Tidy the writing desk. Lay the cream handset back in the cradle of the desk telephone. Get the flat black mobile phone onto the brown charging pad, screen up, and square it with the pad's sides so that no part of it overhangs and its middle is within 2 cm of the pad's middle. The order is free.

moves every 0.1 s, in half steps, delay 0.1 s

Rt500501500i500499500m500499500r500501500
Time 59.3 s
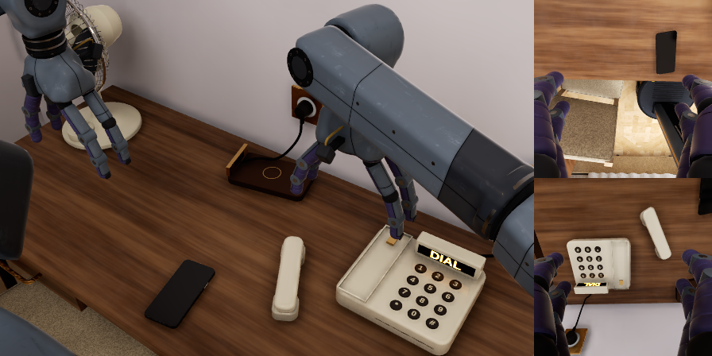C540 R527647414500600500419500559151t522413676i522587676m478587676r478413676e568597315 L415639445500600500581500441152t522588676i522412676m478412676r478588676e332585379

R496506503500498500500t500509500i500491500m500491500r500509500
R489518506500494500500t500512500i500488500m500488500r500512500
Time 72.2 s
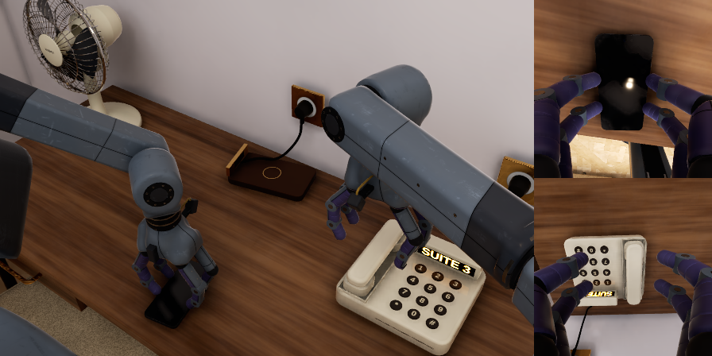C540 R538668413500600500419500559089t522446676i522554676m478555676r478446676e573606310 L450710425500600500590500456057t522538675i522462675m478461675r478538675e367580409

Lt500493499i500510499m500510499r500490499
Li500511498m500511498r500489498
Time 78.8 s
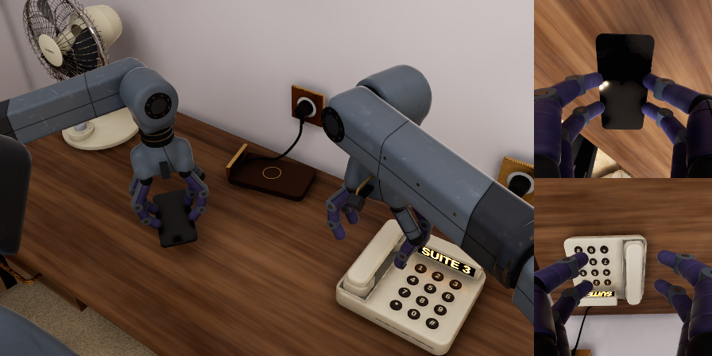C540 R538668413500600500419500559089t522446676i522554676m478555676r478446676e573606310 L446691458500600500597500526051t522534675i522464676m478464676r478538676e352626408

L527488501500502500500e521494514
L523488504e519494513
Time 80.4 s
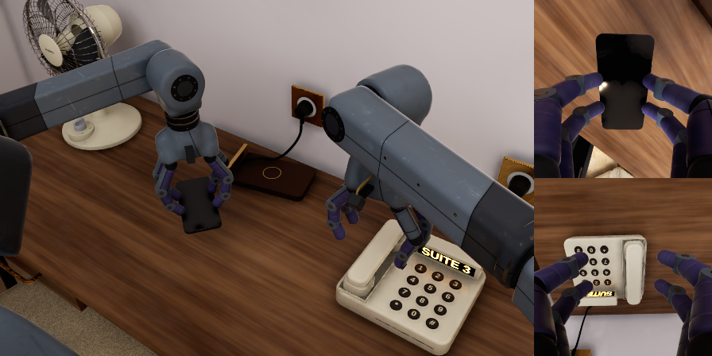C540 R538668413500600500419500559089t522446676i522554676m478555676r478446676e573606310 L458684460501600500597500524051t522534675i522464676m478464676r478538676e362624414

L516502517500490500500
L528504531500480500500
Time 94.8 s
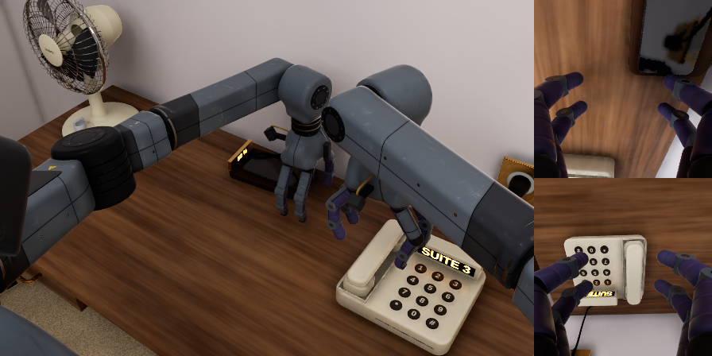C540 R538668413500600500419500559089t522446676i522554676m478555676r478446676e573606310 L514706483500600500549500587104t522562676i522438676m478438676r478562676e430631418

hold
hold
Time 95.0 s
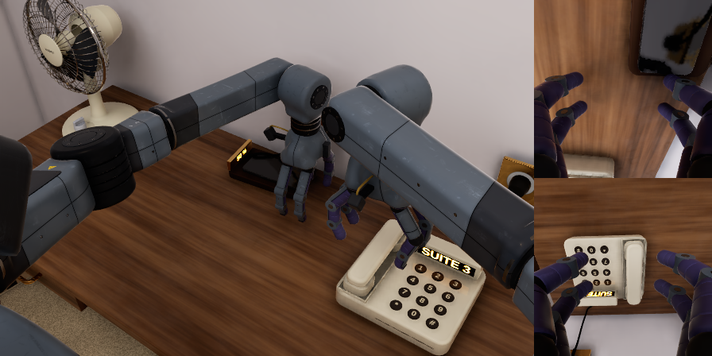C540 R538668413500600500419500559089t522446676i522554676m478555676r478446676e573606310 L513706483500600500549500587104t522562676i522438676m478438676r478562676e430631418

L500492500
L500482498t500500501
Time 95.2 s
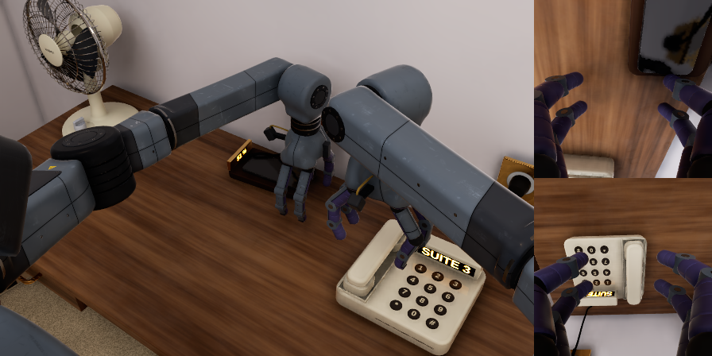C540 R538668413500600500419500559089t522446676i522554676m478555676r478446676e573606310 L513706484500600500549499587104t522562676i522438676m478438676r478562676e430631418

L497462493
L491442485
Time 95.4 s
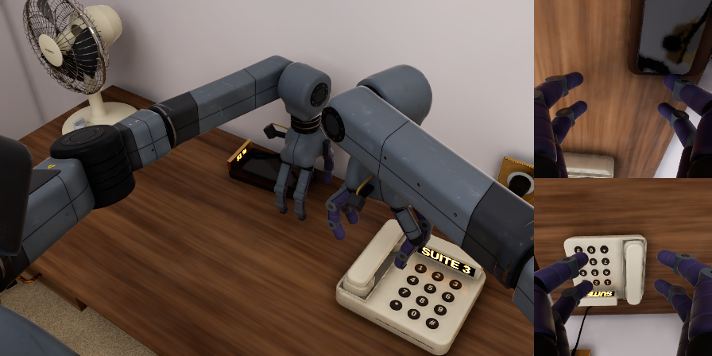C540 R538668413500600500419500559089t522446676i522554676m478555676r478446676e573606310 L513705484500600500549499587104t522562676i522438676m478438676r478562676e429630419

L474426472
L455418458t500500499
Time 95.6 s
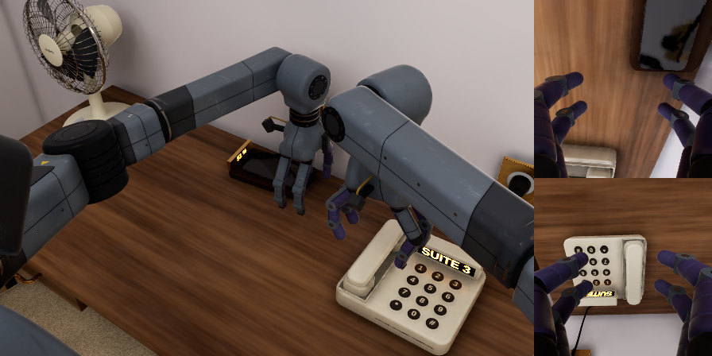C540 R538668413500600500419500559089t522446676i522554676m478555676r478446676e573606310 L513699482500600501549499587104t522562677i522438676m478438676r478562676e426628420

L444424450
L441438448
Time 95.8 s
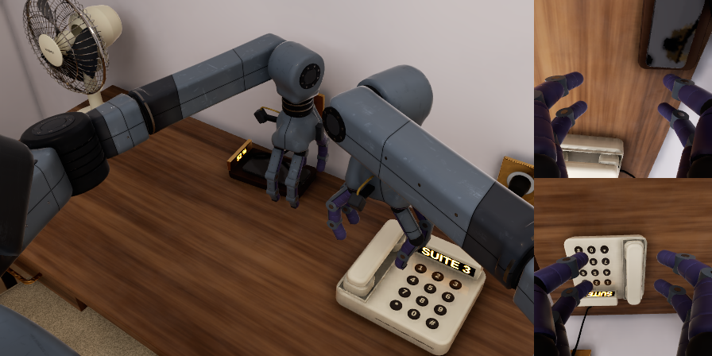C540 R539668413500600500419500559089t522446676i522554676m478555676r478446676e573606310 L508690478501600501549498587104t522562676i522438676m478438676r478562676e416626422

L454456460
L473474475
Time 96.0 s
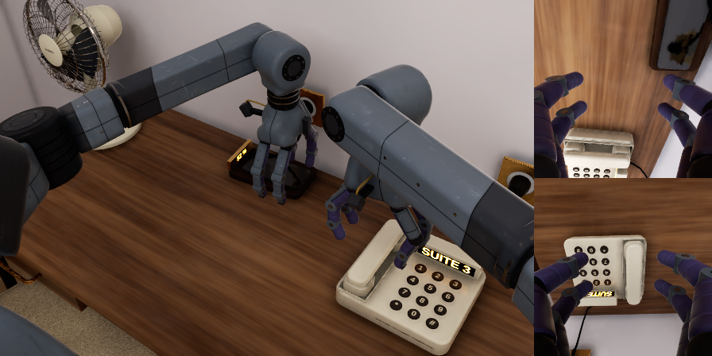C540 R538668413500600500419500559089t522446676i522554676m478555676r478446676e573606310 L501682472501600502549498587104t522562676i522438676m478438676r478562676e406625424

L490490488
L497498496
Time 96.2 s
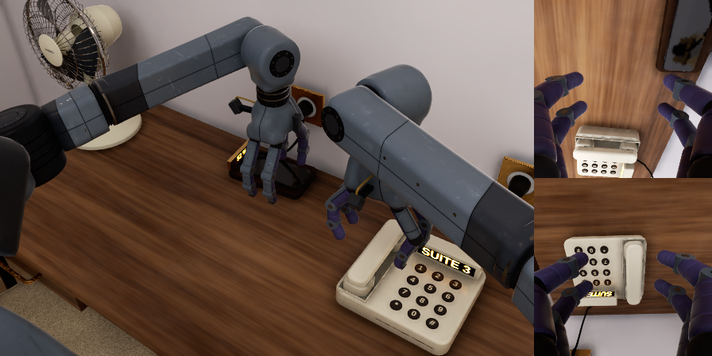C540 R538668413500600500419500559089t522446676i522554676m478555676r478446676e573606310 L498679469501600502549498587104t522562676i522438676m478438676r478562676e402624424

hold
hold
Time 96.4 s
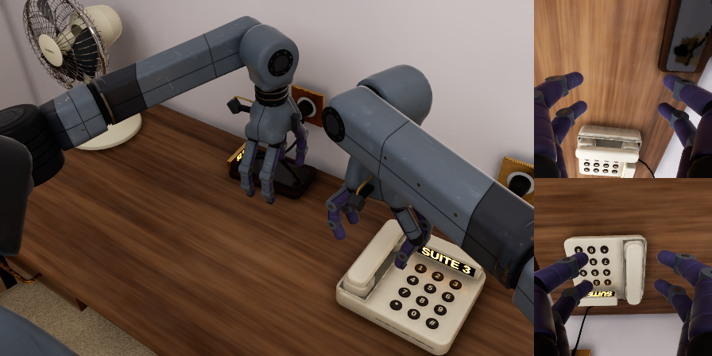C540 R538668413500600500419500559089t522446676i522554676m478555676r478446676e573606310 L498679469501600501549499587104t522562676i522438676m478438676r478562676e402624424

hold
hold
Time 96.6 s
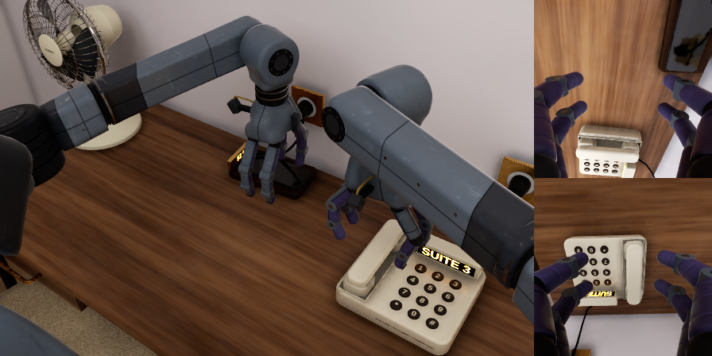C540 R538668413500600500419500559089t522446676i522554676m478555676r478446676e573606310 L498679469500600500549499587104t522562676i522438676m478438676r478562676e402624424

hold
hold
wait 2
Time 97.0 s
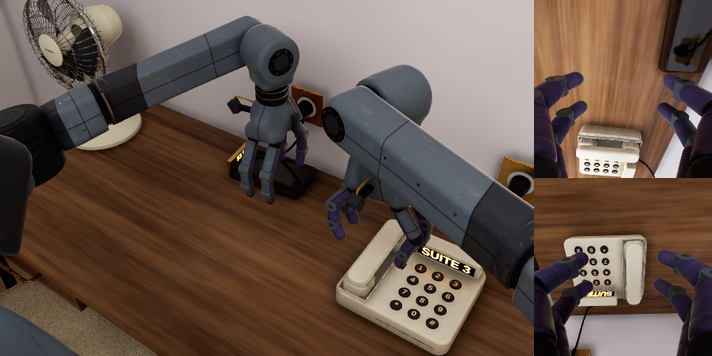C540 R538668413500600500419500559089t522446676i522554676m478555676r478446676e573606310 L498679469500600500549500587104t522562676i522438676m478438676r478562676e402624424

hold
hold
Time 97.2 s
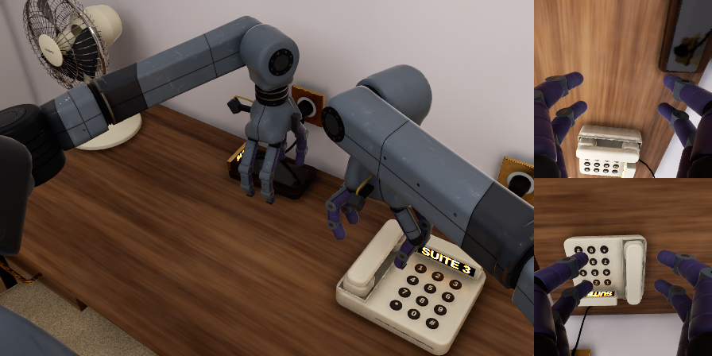C540 R538668413500600500419500559089t522446676i522554676m478555676r478446676e573606310 L498679469500600500549500587104t522562676i522438676m478438676r478562676e402624424

hold
hold
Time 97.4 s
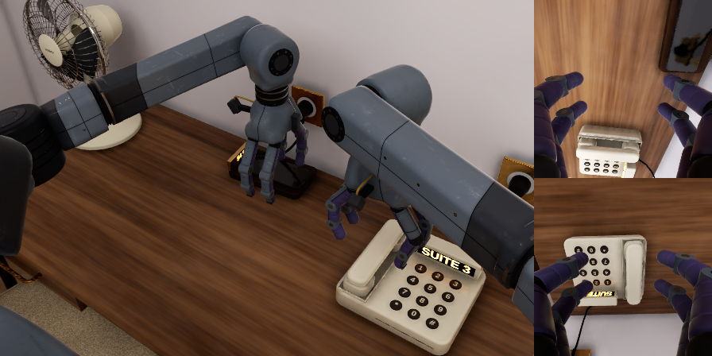C540 R538668413500600500419500559089t522446676i522554676m478555676r478446676e573606310 L498679469500600500549500587104t522562676i522438676m478438676r478562676e402624424

hold
hold
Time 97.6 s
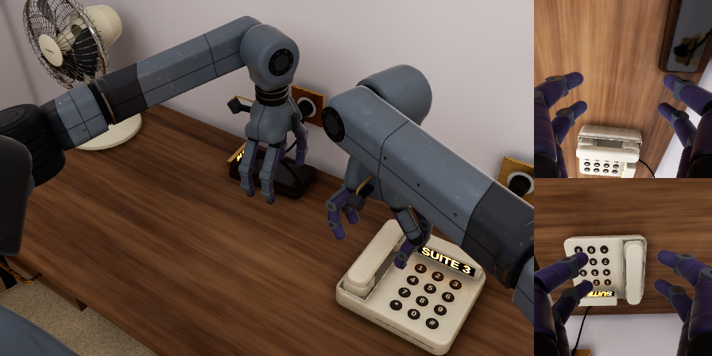C540 R538668413500600500419500559089t522446676i522554676m478555676r478446676e573606310 L498679469500600500549500587104t522562676i522438676m478438676r478562676e402624424

done
